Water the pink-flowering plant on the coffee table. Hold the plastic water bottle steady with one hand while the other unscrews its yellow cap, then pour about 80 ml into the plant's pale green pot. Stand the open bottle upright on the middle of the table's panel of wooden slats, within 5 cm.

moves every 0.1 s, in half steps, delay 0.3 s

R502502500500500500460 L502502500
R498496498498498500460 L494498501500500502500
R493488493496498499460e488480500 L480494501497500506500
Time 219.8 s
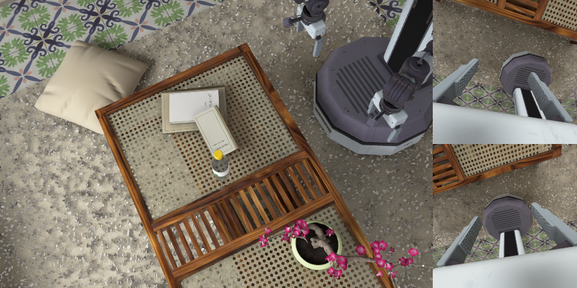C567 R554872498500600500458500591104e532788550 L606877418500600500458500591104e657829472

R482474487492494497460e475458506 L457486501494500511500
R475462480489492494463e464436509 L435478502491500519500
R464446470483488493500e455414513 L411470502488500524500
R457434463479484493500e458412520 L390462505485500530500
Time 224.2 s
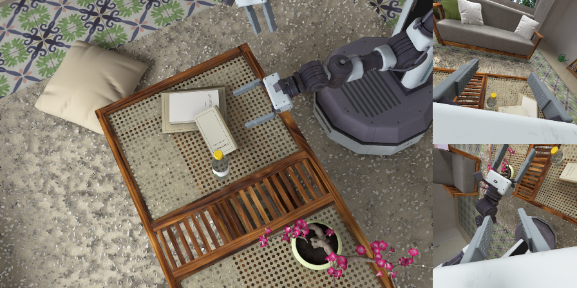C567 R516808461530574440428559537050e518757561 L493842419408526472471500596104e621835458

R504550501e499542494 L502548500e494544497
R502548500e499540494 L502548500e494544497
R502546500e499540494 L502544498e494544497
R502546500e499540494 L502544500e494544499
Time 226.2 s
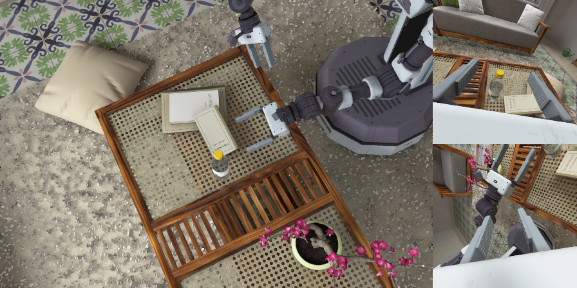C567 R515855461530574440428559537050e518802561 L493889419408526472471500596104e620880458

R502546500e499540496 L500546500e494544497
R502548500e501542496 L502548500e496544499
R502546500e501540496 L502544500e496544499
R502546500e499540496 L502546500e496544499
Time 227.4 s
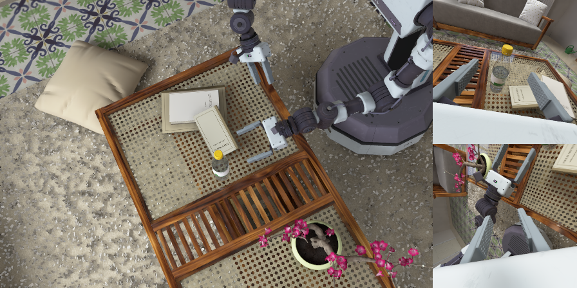C567 R515882461530574440428559537050e518829561 L493916419408526472471500596104e620907458

R502546500e501540496 L500546500e496544499
R502542500e499538496 L500540500e496544499
R502536500e499536496 L502536500e496544499
R502530500e499528496 L502528500e496538497
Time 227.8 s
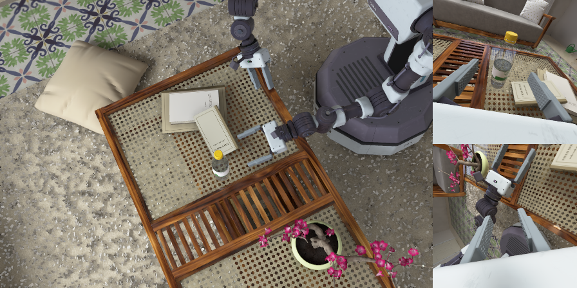C567 R515891461530574440428559537050e518838561 L493925419408526472471500596104e620916458

R502520500e499518496 L502520500e496524497
R502514500 L500514500e496512499
hold
R502504500
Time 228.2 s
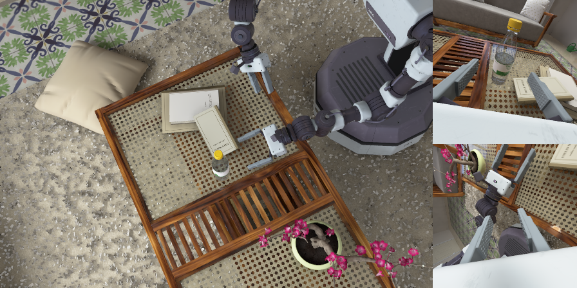C567 R515896461530574440428559537050e518844561 L493930419408526472471500596104e620923458

hold
hold
hold
L492508497
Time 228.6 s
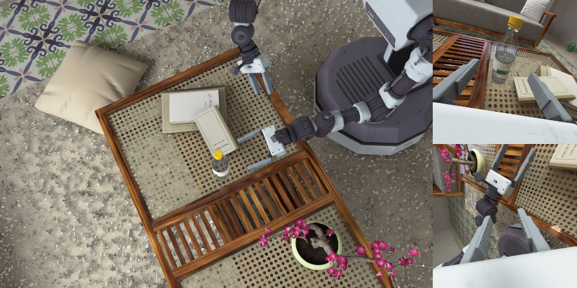C567 R516896461530574440428559537050e518845561 L493930419408526472471500596104e620924458

L479516493
L457528487
L442538485
L432542481
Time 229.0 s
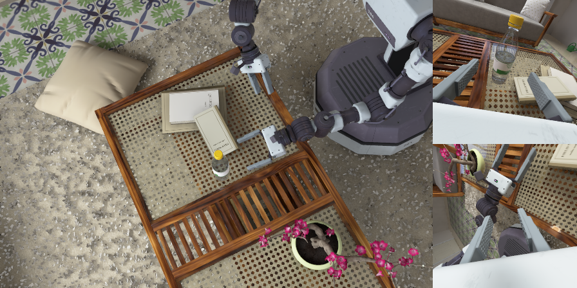C567 R516896461530574440428559537050e518845561 L491932418408526472471500596104e619923457

L432540481
L436532482
L438524482
L440520482
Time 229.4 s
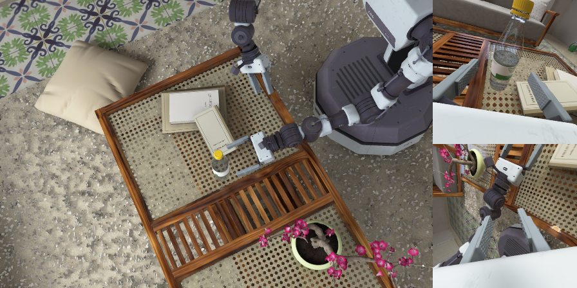C567 R516897461530574440428559537050e518845561 L479939415407526472471500596104e606916453

L446516483
L459514488
L475510492
hold
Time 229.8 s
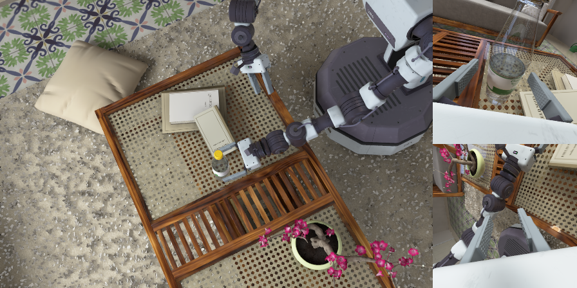C567 R516896461530574440428559537050e518845561 L467943411407525472471500596104e591904448

hold
hold
hold
L502502500500500500460
